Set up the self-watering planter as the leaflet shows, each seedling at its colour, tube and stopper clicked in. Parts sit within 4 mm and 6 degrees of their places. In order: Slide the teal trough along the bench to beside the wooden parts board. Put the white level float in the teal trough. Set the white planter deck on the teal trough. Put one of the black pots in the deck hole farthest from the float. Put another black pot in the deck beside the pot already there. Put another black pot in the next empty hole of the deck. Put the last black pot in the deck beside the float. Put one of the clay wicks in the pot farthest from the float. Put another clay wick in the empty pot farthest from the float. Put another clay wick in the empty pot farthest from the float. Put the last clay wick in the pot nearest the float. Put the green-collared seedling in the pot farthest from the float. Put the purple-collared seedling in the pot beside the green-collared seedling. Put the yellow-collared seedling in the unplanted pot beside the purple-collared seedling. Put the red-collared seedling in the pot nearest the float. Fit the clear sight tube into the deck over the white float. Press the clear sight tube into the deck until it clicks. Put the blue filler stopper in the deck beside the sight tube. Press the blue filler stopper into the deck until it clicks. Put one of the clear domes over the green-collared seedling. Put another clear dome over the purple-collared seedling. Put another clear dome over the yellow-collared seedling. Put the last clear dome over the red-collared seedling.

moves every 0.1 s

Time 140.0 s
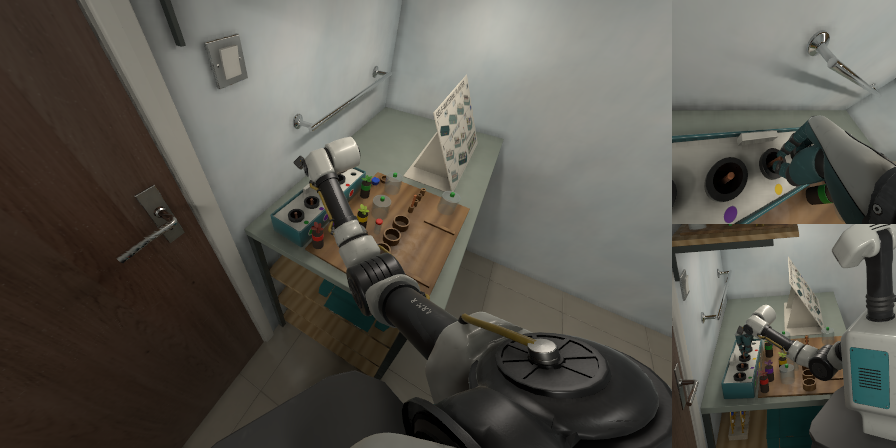C548 R493632414497600509478490597000t516537625i516556626m506544568r490541560l478540555e520609312 E472545

R500504499
R500505498
hold
hold
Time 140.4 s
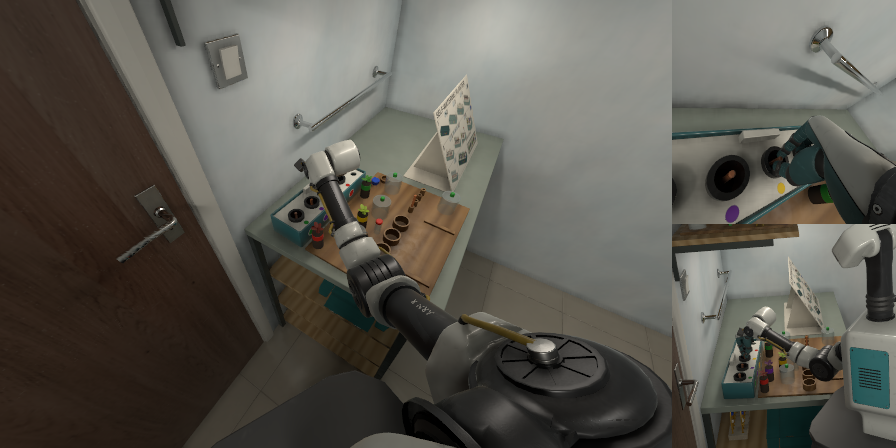C548 R493634414497600509478491597000t516537625i516556626m506544568r490541560l478540555e521609312 E472545

hold
hold
hold
hold
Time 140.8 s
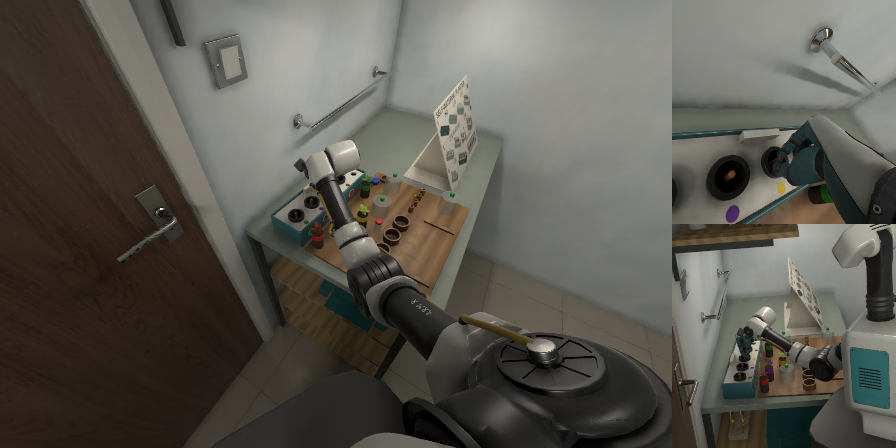C548 R493634414497600509478490597000t516537625i516556626m506544568r490541560l478540555e521609312 E472545

Rt501505499i501495499
R500499499t500501500i500499500
Rt500499500i500501500
R500497499t500497500i500503500
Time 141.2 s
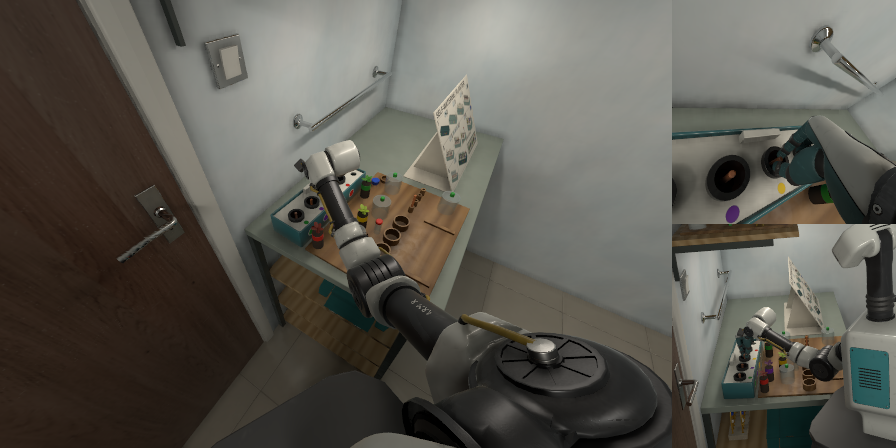C548 R493635414497600509478490597000t516536625i516557627m506544568r490541560l478540555e521609312 E472545

R500489499t500495499i499506499
R501479499500500499500t500494500m500500502r500500502l500500502
R507472498t499498500i499503499r500499504l501499503
R515471496m500500502r500499505l501499504
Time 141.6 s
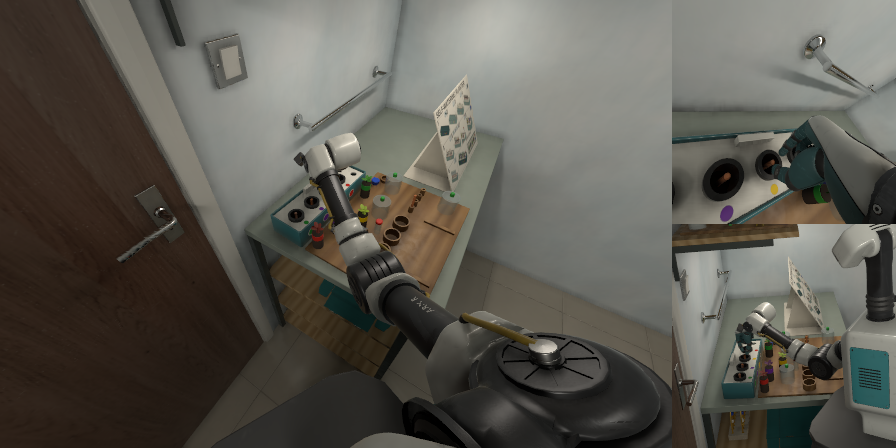C548 R494629414497600509478491597007t516531625i516562626m506544570r490541562l478540557e521608313 E472545

R530479495i500499500m500500502r500499503
R543488494m500500502r500500502
R552496493m500500502
R555497492m500500502
